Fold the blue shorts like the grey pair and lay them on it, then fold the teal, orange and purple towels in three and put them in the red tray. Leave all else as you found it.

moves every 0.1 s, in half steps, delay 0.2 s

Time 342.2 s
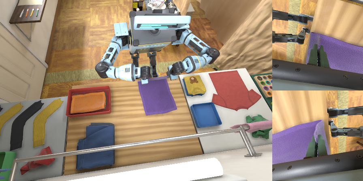C564 R517740388495596527482472594004e443697386 L574740398495596527518528406004e647692417

R506526466511500502500 L507528467511500502500e485512489
R506530469512500503500e519512495 L506532469511500502500
R504532472512500503500 L504534472511500502500
R505534475511500502500 L504534477511500502500
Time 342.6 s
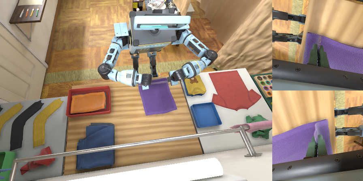C564 R518745380494594534483465592004e447700384 L575745391494594534517535408004e644695415

R503536479509500501500 L505536480510500503500
R503534483508500502500 L504534481508500502500
R503530486506500501500 L503532486508500502500
R502528489506500501500 L503528488506500501500
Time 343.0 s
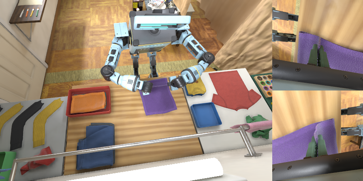C564 R519753375492591542483458589004e451703383 L576753386492591541517542411004e641700413

R501524491504500500500 L502524492504500500500
R500520493503500502500 L501520494
R500514496 L502514497503500499500
R501506498502500501500
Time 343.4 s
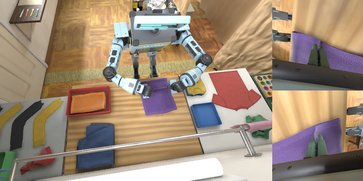C564 R519758373492589545484454587004e454707383 L577758384491589545516546413004e638704412

R500502500 L500502500
hold
hold
R500498500498500499508 L500500500497500501509
R501498498494500499510 L501500498496500500510
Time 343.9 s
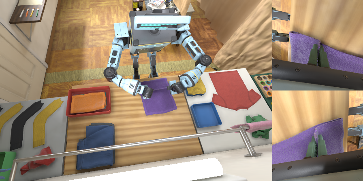C564 R519760373491588546484453587004e456708383 L577760383492589546517547413004e637705412

R500498496490500497504 L501498498492500498504
R500498496488500497500 L500498496488500497503
R502498497485500498508 L501498494483500497500
R503498495481500496515 L501498494481500496516
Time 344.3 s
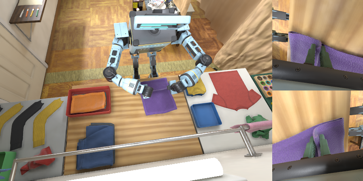C564 R520760373492590542483457589009e454707383 L577760383492590543517543412008e638704412

R503500490480500495500e483486502 L502498492479500497500e515484506
R502500489477500496507 L502500489477500496507e513480505
R503498488475500495500 L503500488475500495500e512486507
R503498488475500495507 L503498488475500495507
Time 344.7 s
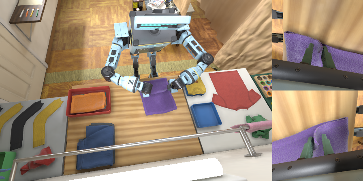C564 R520759371494595530483469594024e451705384 L577759381494595530517530406024e641702414

R502500485475500495500 L503500486475500495500
R503502483475500495507 L503502483475500495506
R502500480475500495500 L504502481475500495500
R503500479477500496500 L504502477477500496500
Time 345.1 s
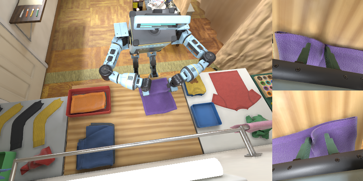C564 R520759368498599512482488598038e448703384 L578759379498599512518512402038e643700415

R507504472480500498500 L505502471480500498500
R507506467485500498500 L507504467485500498500
R507504465 L507504467492500498500
R506502466 L504504470498500499503
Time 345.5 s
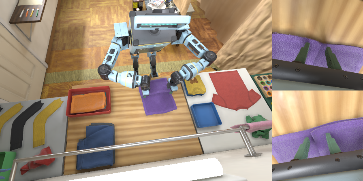C564 R521760363501600495482505598045e446703385 L578760374501600495518495402044e645699416

R506502466 L504502470
R505502468 L505500471
R506500469 L507498472
R507498467 L506498473e489492491
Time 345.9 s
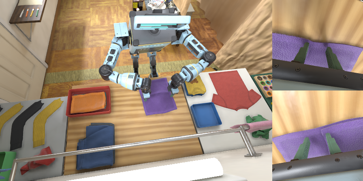C564 R523760356501600492482508598045e448703384 L580761367502600492518492402047e643699415

R507496467 L504498472
R506494469e516492496 L505496471502500501500
R506492469502500501500e522488494 L507494472
R506494469e525492493 L508494474503500499497
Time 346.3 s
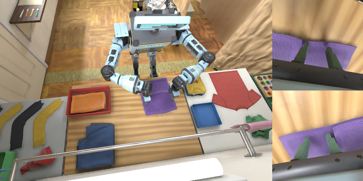C564 R524760349501600492482508598045e452704383 L581760361502600492518492402047e641699413

R507496472504500500500 L506494478504500500500
R507492476 L505492480
R505492480503500499500 L504494481502500501500
R504494484 L502494485502500501500
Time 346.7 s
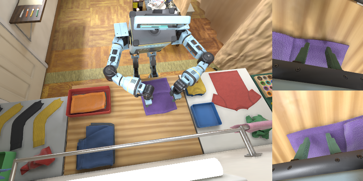C564 R526759343501600494482506598045e457702382 L582759355501600495518494402044e638698412

R503496488502500501500 L502496489
R503496490 L502498492
L503498495
hold
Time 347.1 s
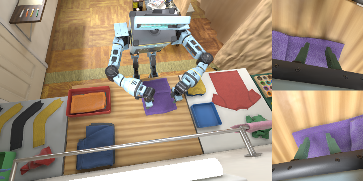C564 R526758339501600496481504598045e460701381 L583758352501600496518496402044e636698410

hold
hold
hold
R502500489502500501500 L501500491503500499500
R503502479504500500500 L503500479504500500500
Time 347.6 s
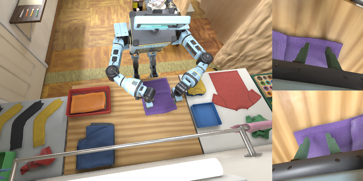C564 R527757339501600496481504598045e461701381 L583757351501600496518496402044e636698410

R507502467504500500500 L506502466506500501500
R508504458506500501500 L507504460506500501500
R508504458506500501500 L505506459506500501500
R508506463506500501497 L506508462506500501497
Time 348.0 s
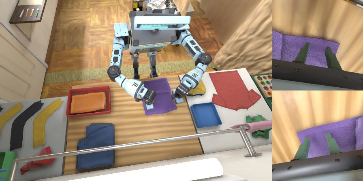C564 R527758334500600499482501598045e465701381 L584758347500600499519499402044e632698409

R506508469504500500500 L505508468504500500500
R505510471503500502500 L504510472503500502500
R502516476503500502500 L504516477503500502497
R504522481 L505522480503500499500
